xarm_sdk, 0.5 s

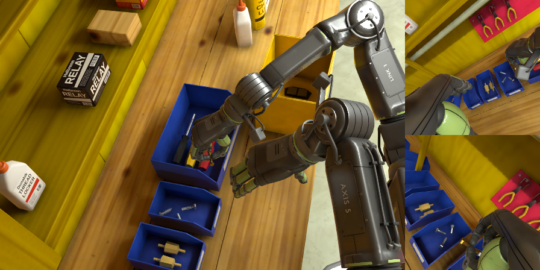R 508 -211 207, 12 11 -99, 95 28 14, 0, tips 19 36 106, 20 51 108, 6 45 63, -10 43 56, -22 41 51. L 356 -58 394, 0 0 -100, -100 0 0, 96, tips 15 12 123, 21 -106 124, 4 -106 125, -13 -107 122, -28 -104 102. Camera 349 318 1097, 17 -55 -82, -99 -8 -14
right.set_servo_cartesian([508.3, -210.9, 206.8, 171.7, -3.9, 107.1])
right.set_gripper_position(0)
right.move_thumb(19.2, 35.5, 106.2)
right.move_index(20.1, 50.8, 107.6)
right.move_middle(6.4, 44.7, 62.8)
right.move_ring(-10.3, 42.9, 56.1)
right.move_little(-21.9, 41.4, 51.1)
left.set_servo_cartesian([356.1, -57.8, 393.7, 179.9, 0.1, -90.0])
left.set_gripper_position(850)
left.move_thumb(15.0, 12.0, 123.1)
left.move_index(21.1, -105.7, 124.2)
left.move_middle(4.0, -106.2, 125.3)
left.move_ring(-12.5, -106.9, 121.5)
left.move_little(-28.1, -104.4, 102.2)

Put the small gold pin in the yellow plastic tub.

right.set_servo_cartesian([446.4, -301.0, 222.6, 176.9, -5.4, 86.1])
right.move_thumb(19.8, 41.4, 103.3)
right.move_index(20.6, 45.5, 103.9)
right.move_middle(6.3, 44.7, 62.8)
right.move_ring(-10.6, 42.4, 55.6)
right.move_little(-21.3, 40.7, 51.0)
left.set_servo_cartesian([356.5, -57.9, 393.7, 180.0, 0.0, -90.0])
